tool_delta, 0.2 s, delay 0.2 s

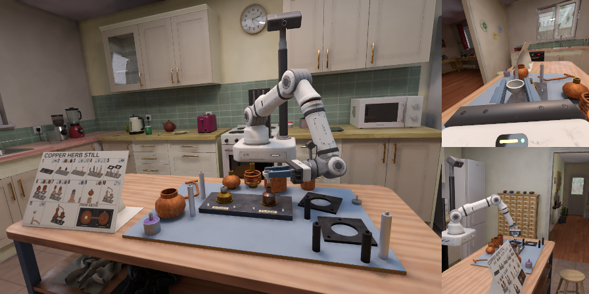R 153 253 739, -100 -1 -6, -6 0 100, 37. Base. Camera 402, -1 20 98, 100 7 0

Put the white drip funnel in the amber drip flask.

R492501500500500500495
